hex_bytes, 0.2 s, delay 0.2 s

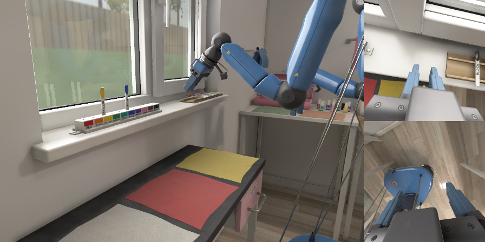R 607 258 1316, -4 100 -3, 69 5 72, 87. L 30 104 1071, -53 79 31, 50 0 87, 23. Base. Camera 1163, 0 23 97, 100 0 0

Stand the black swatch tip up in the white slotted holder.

80080080080080080012F831A198687FD690801C0A800800800
